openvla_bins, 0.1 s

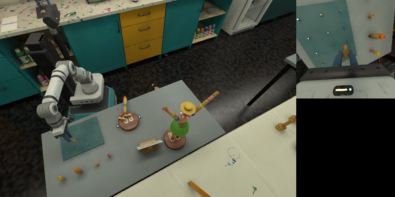R -458 231 869, 16 78 60, 25 56 -79, 21. Base. Camera 1662, 1 -57 -82

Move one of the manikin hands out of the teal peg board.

115 131 125 123 105 138 1 128 128 128
